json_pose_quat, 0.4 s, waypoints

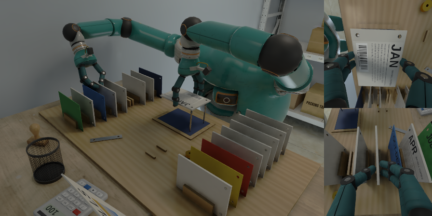R 492 -340 107, 0 64 -76, 100 1 0, 7, tips 0 -13 145, 12 11 147, -12 12 146. L 329 -18 119, 0 1 -100, 100 -2 0, 99, tips 0 58 146, 12 -59 147, -12 -58 147. Base. Camera 962 488 512, -62 -62 -48, -71 70 2
{"right": {"position": [0.492, -0.340, 0.107], "rotation": [0.243, -0.661, -0.667, -0.243], "gripper": 0.007, "thumb": [0.000, -0.013, 0.145], "index": [0.012, 0.011, 0.147], "middle": [-0.012, 0.012, 0.146]}, "left": {"position": [0.329, -0.018, 0.119], "rotation": [0.001, -0.713, -0.701, -0.004], "gripper": 0.099, "thumb": [0.000, 0.058, 0.146], "index": [0.012, -0.059, 0.147], "middle": [-0.012, -0.058, 0.147]}, "base": [0.000, 0.000, 0.000]}

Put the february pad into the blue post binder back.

{"right": {"rotation": [0.244, -0.658, -0.670, -0.241], "gripper": 0.000, "thumb": [0.000, -0.011, 0.145], "index": [0.012, 0.009, 0.147], "middle": [-0.012, 0.006, 0.146]}, "left": {"position": [0.329, -0.019, 0.115], "gripper": 0.085, "thumb": [0.000, 0.037, 0.146], "index": [0.012, -0.042, 0.148], "middle": [-0.012, -0.043, 0.149]}}
